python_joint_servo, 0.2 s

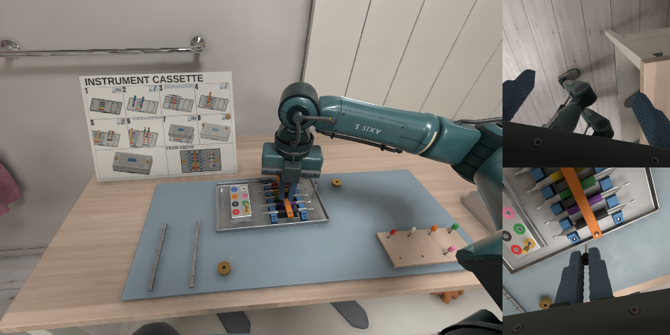R joints 73 54 -71 115 -97 99 85, 413 -227 933, 1 -1 -100, -44 -90 0, 8. L joints 114 101 -102 127 -87 102 -101, 287 423 982, 0 1 -100, 79 -62 0, 110. Torso joints 373. Base. Camera 109 -30 1310, 71 -27 -65, -35 -94 0
right.servo_j([1.280, 0.945, -1.243, 2.007, -1.696, 1.724, 1.485])
right.gripper.move(0.008)
left.servo_j([1.992, 1.760, -1.786, 2.220, -1.524, 1.776, -1.766])
left.gripper.move(0.110)
torso.move(0.373)
base.move(0.000, 0.000, 0.000)

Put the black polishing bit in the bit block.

right.servo_j([1.320, 0.732, -1.267, 1.830, -1.736, 1.744, 1.400])
right.gripper.move(0.000)
